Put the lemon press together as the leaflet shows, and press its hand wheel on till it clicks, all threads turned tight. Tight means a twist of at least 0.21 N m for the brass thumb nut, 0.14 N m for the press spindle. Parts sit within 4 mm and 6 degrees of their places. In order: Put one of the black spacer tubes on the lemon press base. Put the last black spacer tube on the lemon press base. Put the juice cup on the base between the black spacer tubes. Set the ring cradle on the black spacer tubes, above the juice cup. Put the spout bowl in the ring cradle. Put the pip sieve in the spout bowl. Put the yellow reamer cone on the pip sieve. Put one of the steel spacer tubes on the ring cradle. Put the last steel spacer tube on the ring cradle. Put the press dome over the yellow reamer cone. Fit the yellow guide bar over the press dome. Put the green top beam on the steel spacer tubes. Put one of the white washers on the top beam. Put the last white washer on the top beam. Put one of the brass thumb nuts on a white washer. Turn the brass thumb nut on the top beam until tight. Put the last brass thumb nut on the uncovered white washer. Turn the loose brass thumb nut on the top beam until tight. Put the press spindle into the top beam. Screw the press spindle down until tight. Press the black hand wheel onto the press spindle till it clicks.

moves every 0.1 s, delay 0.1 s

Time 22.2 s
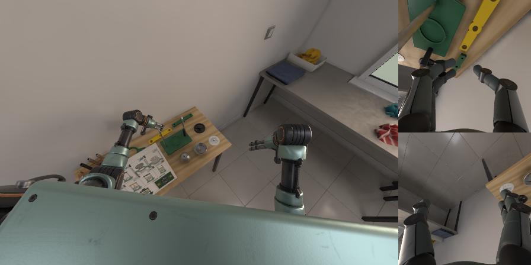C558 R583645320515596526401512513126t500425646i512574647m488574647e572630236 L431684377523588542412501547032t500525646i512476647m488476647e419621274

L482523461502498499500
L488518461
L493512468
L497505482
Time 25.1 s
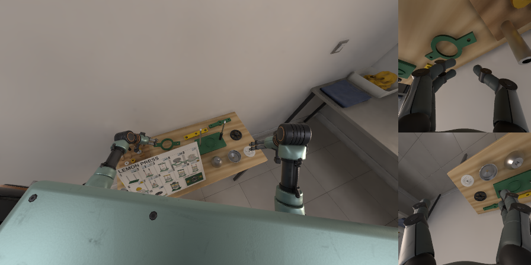C558 R583646320514596526401511513126t500425646i512574647m488574647e571630236 L421696359523586544411501545032t500525646i512476647m488476647e409622256

hold
hold
hold
L488495489501499500500t500504500i500496500m500496500
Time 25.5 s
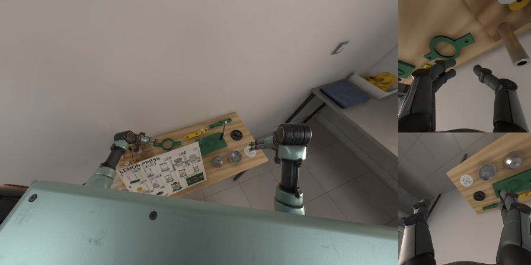C558 R583645320515595526402512513126t500425646i512574647m488574647e572630236 L422696359524586545411501545032t500525646i512476647m488476647e411622256

L473492479t500507500i500493500m500493500
L465490475502499499500
L463488477503498499500
L461490481503497499500
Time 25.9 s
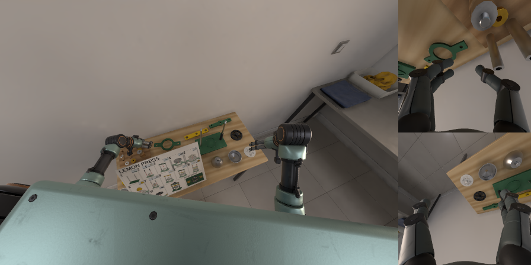C558 R583645320514596526401511513126t500425646i512574647m488574647e572630236 L412693351523586546410501544042t500530646i512471647m488471647e400618249

L458493486503497499500
L456496491503498499500
L455499492503498499500
L456501493503497499500
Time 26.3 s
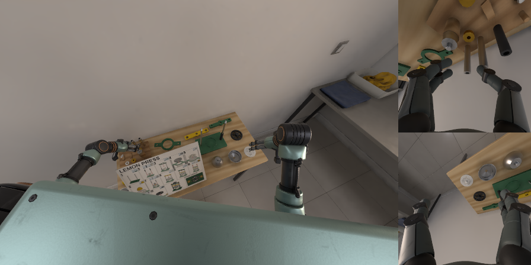C558 R583645320515596526401512513126t500425646i512574647m488574647e572630237 L394691346523583551409500540045t500532646i512469647m488469647e387608244

L458503494
L467504497502499500500
L479505499501499500500
L491503500
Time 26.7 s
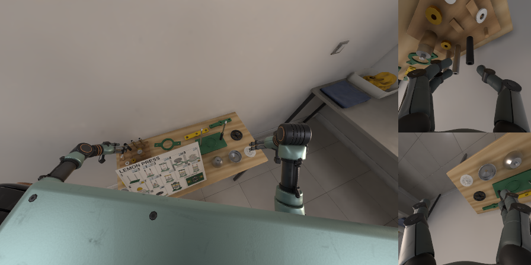C558 R583645320515595526401512513126t500425646i512574647m488574647e572630236 L376692344522581554407500538045t500532646i512469647m488469647e384604247

L498501500
hold
hold
hold
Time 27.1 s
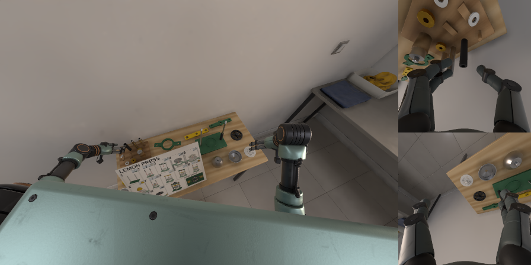C558 R583645320515596526401512513126t500425646i512574647m488574647e572630236 L373693344522581554407500537045t500532646i512469647m488469647e384605248

L502504502t500495500i500505500m500505500
L504510507501499500500
L505512509t500495500i500506500m500505500
L505512508t500495500i500506500m500505500
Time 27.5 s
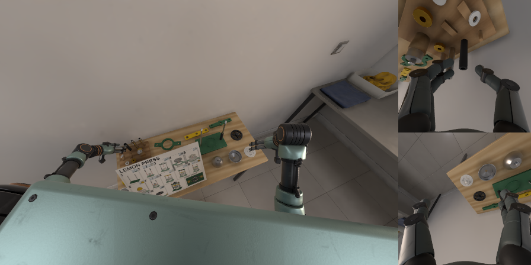C558 R583645320515595526402512513126t500425646i512574647m488574647e572630236 L374697346522581555407500537038t500528646i512473647m488473647e387607251

L504511507t500495500i500506500m500505500
L504510507t500495500i500506500m500505500
L503508506t500495500i500506500m500505500
L503507504t500495500i500506500m500505500
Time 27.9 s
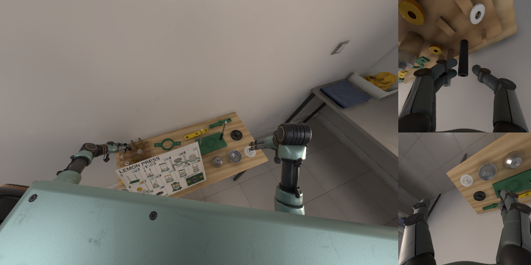C558 R583645320515596526401512513126t500425646i512574647m488574647e572630236 L376702350522581555407500537026t500522646i512480647m488478647e392611257

Lt500495500i500506500m500505500
L501500500t500495500i500506500m500505500
Lt500495500i500506500m500505500
Lt500499500i500501500m500505500
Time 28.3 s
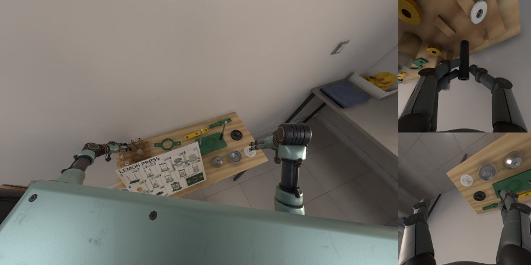C558 R583645320515596526401512513126t500425646i512574647m488574647e572630236 L376704351521581555407500537015t500517646i512485647m488484647e394612260

Lm500505500
Lt500495498i500505498m500503499
Lt500488495i500510496m500506497
Lt500486495i500511496m500507497
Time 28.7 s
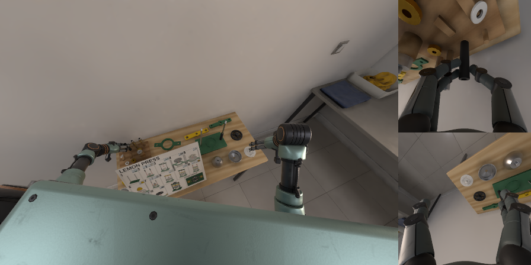C558 R583645320515596526401512513126t500425646i512574647m488574647e572630236 L376704351521581555407500536013t500517646i512486647m488486647e394612260

Lm500508497
Lm500508497
Li500511496
L501498500
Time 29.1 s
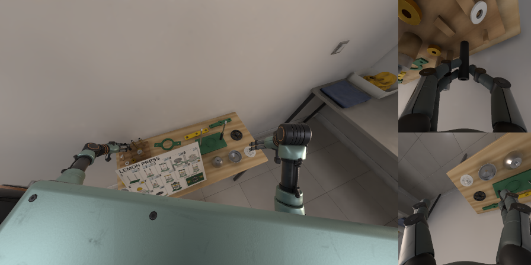C558 R583645320515596526401512513126t500425646i512574647m488574647e572630236 L376704351521581555407500536011t500515645i512486647m488486647e394612260

hold
Lt500488495m500509496
Li500512496
Lt500487494
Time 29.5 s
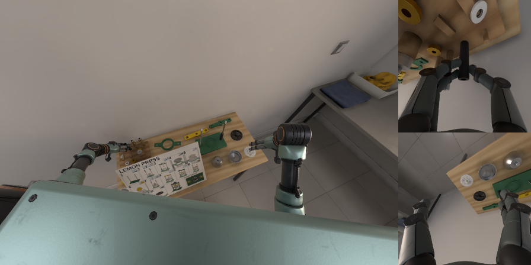C558 R583645320515596526401512513126t500425646i512574647m488574647e572630236 L376704351521581555407500536011t500515645i512486647m488486647e394612260

L500488499500501500500m500510496
L500469499t500486494
L502456499500502500500t500485494i500513495m500511496
L506451499500505500500t500484493i500514495m500512495
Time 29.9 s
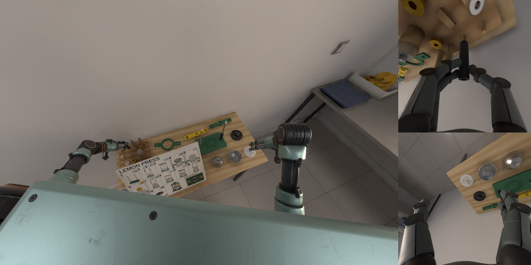C558 R583645320515596526401512513126t500425646i512574647m488574647e572630236 L376695351522581554407500537010t500514645i512487647m488487646e391610256

L511455499499507500500t500486494m500510496
L518460500498508500500
L526469500499508500500i500514494
L533477500499509500500
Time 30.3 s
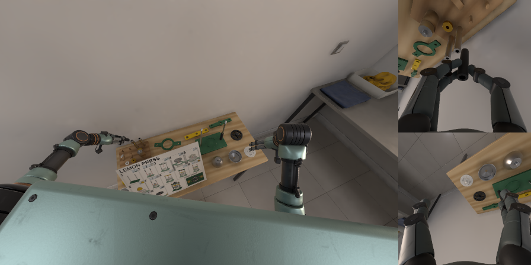C558 R583645320515596526402512513126t500425646i512574647m488574647e572630236 L382677351527582550412500547008t500513645i512487647m488488646e380599250

L539484500498510500500
L545489501498511500500
L549492502498511500500
L549493503499511501500
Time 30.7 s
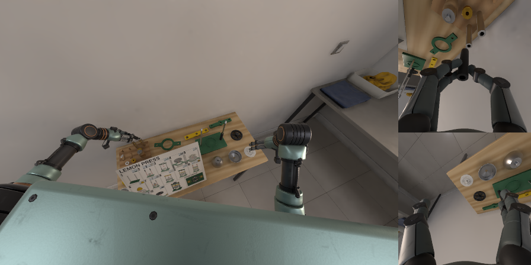C558 R583645320515595526402512513126t500425646i512574647m488574647e572630236 L400671352534584543420501560008t500513645i512487647m488488646e380599249

L549492504499511501500
L548491505498510500500
L548491505498510500500
L548491506499509501500
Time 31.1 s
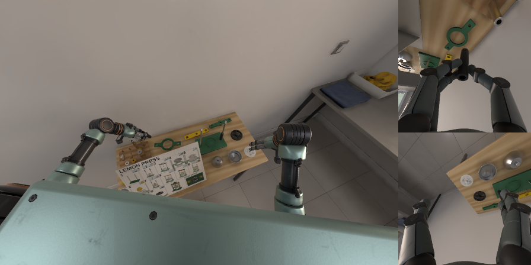C558 R583645320515596526402512513126t500425646i512574647m488574647e572630236 L421668354539585536430502572008t500513645i512487647m488488646e390609253

L544491506499507501500
L535491504499505501500
L522494502
L509497500500501500500
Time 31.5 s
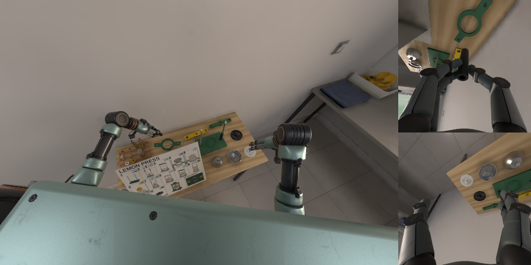C558 R583645320515596526401512513126t500425646i512574647m488574647e572630236 L438665356541586531437502578008t500513645i512487647m488488646e403618259

hold
L499499499
hold
hold
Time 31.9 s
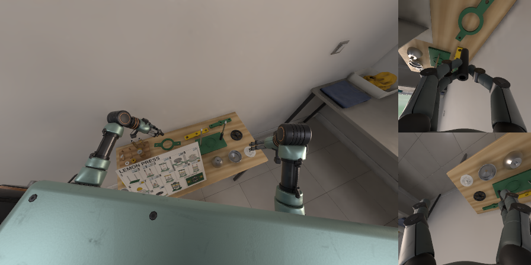C558 R583645320515596526401512513126t500425646i512574647m488574647e572630236 L439665357541586530438502578008t500513645i512487647m488488646e405619260

B500499500
B501491500
B502476500
B503461500
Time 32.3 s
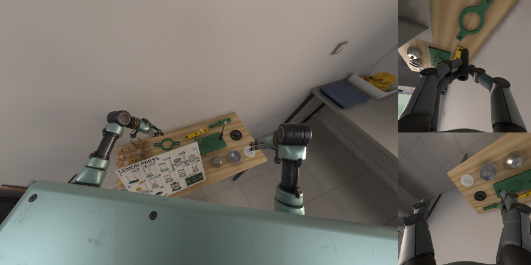C558 R584645320515595526402512513126t500425646i512574647m488574647e573630236 L440665357542586530438503578008t500513645i512487647m488488646e406619260

B503455500
B503459499
B502470499
B501487500
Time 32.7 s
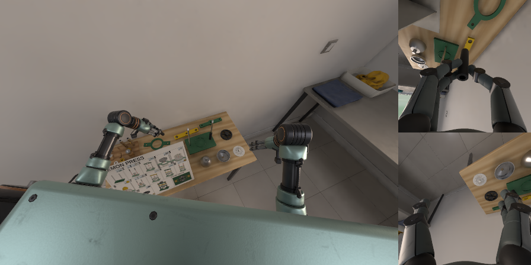C558 R582646320514596526401511513126t500425646i512574647m488574647e568629236 L438664357541586531438502578008t500513645i512487647m488488646e400619260

hold
hold
hold
hold
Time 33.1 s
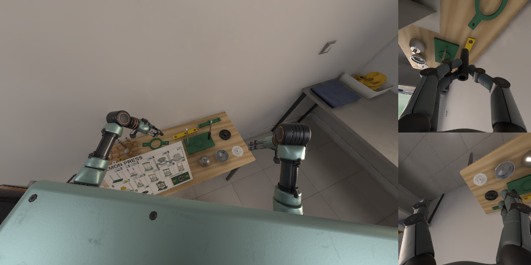C558 R583645320515595526402512513126t500425646i512574647m488574647e573630236 L439665357542586530438503578008t500513645i512487647m488488646e407619260

hold
hold
hold
hold
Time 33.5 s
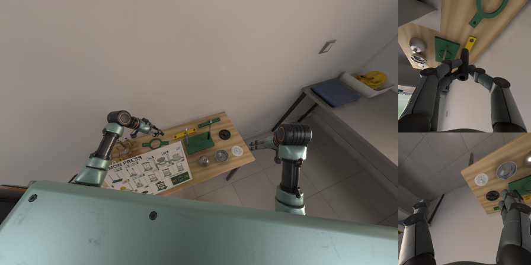C558 R583646320514596526401511513126t500425646i512574647m488574647e571630236 L438664357541586531438502578008t500513645i512487647m488488646e404619260

hold
L514488499500503500500
L533476500499506501500
L542471502499508501500
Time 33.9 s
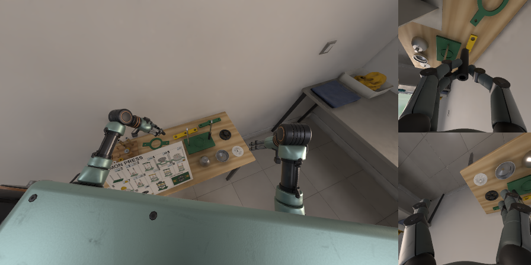C558 R584645320515595526402512513126t500425646i512574647m488574647e573630236 L444661357542586529440502580008t500513645i512487647m488488646e408620261

L545471504499510501500
L546472505499511502500
L545475504498511502500
L544478503498511501500
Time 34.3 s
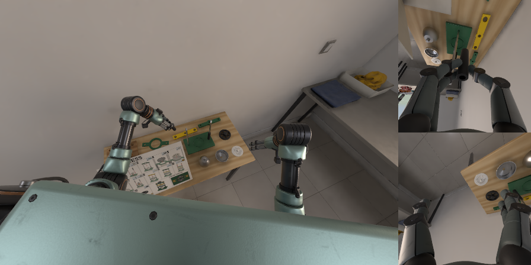C558 R583645320515596526401512513126t500425646i512574647m488574647e571630236 L462649359544587521453502588008t500513645i512487647m488488646e423624270

L542480503499509501500
L535487502499507501500
L525495501
L513499500500502500500
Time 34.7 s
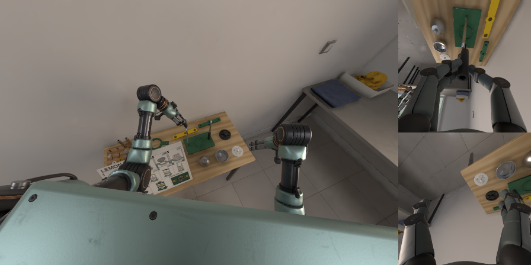C558 R583645320515596526401512513126t500425646i512574647m488574647e571630236 L479643360545588514464504593008t500513645i512487647m488488646e443622279

hold
hold
hold
hold
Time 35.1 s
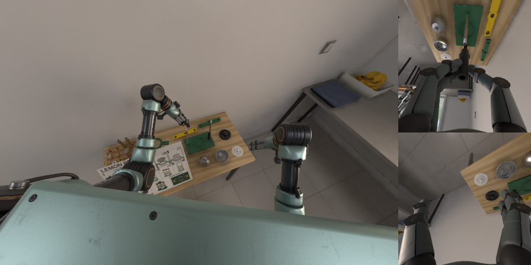C558 R583645320515596526401512513126t500425646i512574647m488574647e572630236 L481643360545588513465504594008t500513645i512487647m488488646e447622280

hold
L500500499
hold
hold
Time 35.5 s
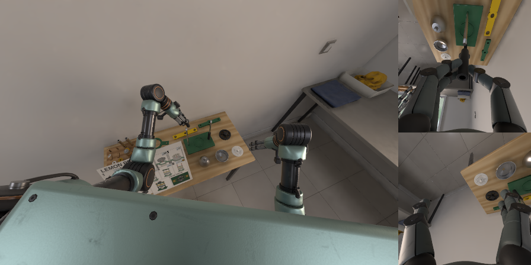C558 R583645320514596526401511513126t500425646i512574647m488574647e572630236 L481643360545588513465504594008t500513645i512487647m488488646e446622280

hold
L501498498498500507500
L502497498495500514500
L503497498494500514500
L503497498495500512500
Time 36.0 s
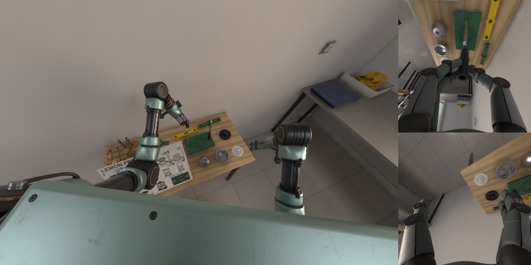C558 R583645320515595526402512513126t500425646i512574647m488574647e572630236 L482643360536593510464504593008t500513645i512487647m488488646e452620282

hold
hold
L498499499500500501500
hold
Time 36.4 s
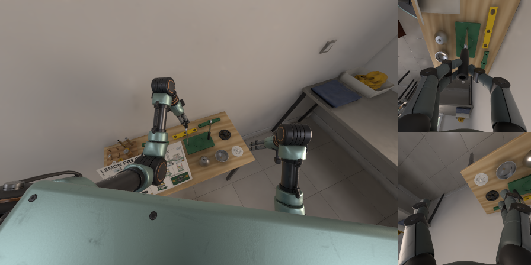C558 R583645320514596526401511513126t500425646i512574647m488574647e571630236 L481643360526596506464504593008t500513645i512487647m488488646e457618284

L500499499
hold
hold
Lt500487494i500515493m500509496
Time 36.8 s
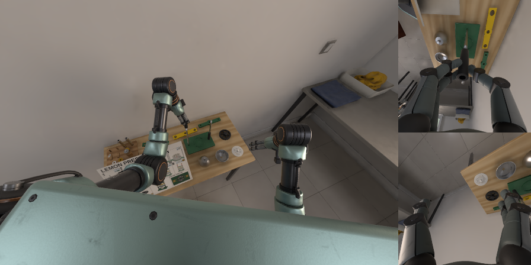C558 R583645320515596526401512513126t500425646i512574647m488574647e572630236 L482643360525597506464504593008t500513645i512487647m488488646e458618284

hold
L499500499
L499502499500500499500
L499503499
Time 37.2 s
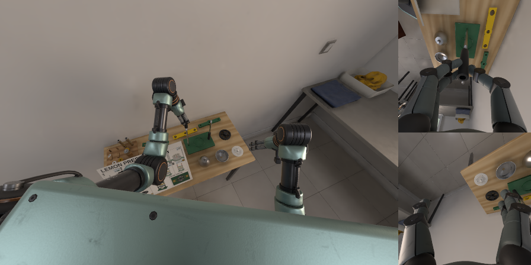C558 R583645320514596526401512513126t500425646i512574647m488574647e572630236 L482643360525597506464504593008t500513645i512488647m488488646e458618284

L500504499
L500504498
L500504498
L499505499
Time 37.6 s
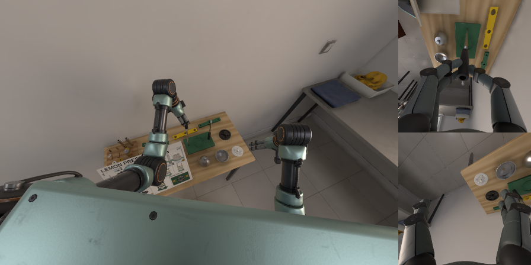C558 R583645320514596526401512513126t500425646i512574647m488574647e572630236 L482645360526596506464504593008t500513645i512488647m488488645e457619284

L499499499
L499498499
hold
hold
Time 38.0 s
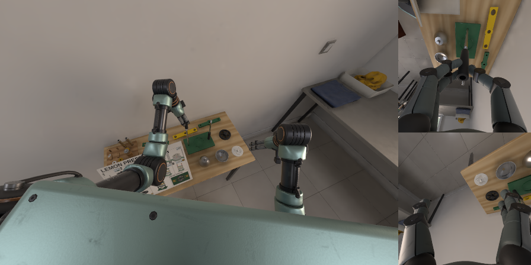C558 R583645320515596526401512513126t500425646i512574647m488574647e572630236 L482645360526596506464504593008t500513645i512488646m488488645e457618284

hold
hold
L500498498
L500497499
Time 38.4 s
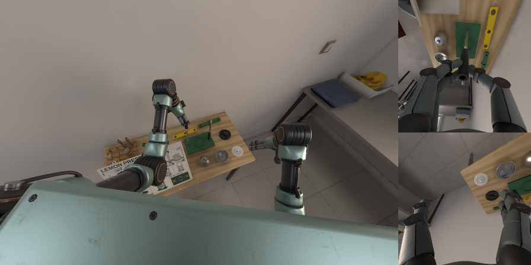C558 R583645320514596526401511513126t500425646i512574647m488574647e572630236 L482645360526596506464504593008t500513645i512488646m488488645e457619284

hold
hold
hold
L499499498
L498499498501500501500
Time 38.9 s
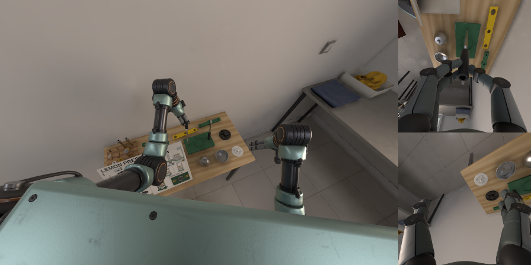C558 R583645320514596526401512513126t500425646i512574647m488574647e572630236 L482644360526596506464504593008t500513645i512488646m488488645e458618284

L498501498
L500503499
L500504499
L499504499
